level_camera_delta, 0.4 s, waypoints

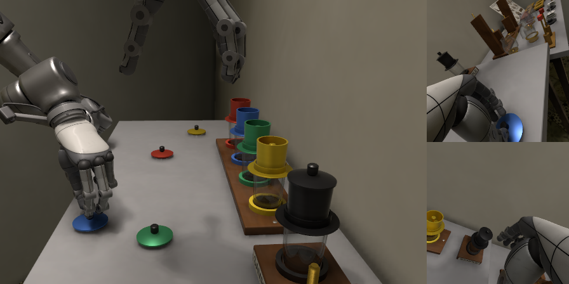R -38 48 411, 0 100 0, 97 0 -22, 104, tips 9 -10 133, 25 112 135, 7 113 135, -11 113 131. L -211 304 541, 6 100 -6, -73 8 68, 19, tips 16 -33 134, 26 -68 135, 7 -68 135, -11 -43 71. Camera 344, 1 32 95, 100 -2 0

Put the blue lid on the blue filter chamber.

R500500500 L499510500500501500489t501495501i500507500m500508500r500500500
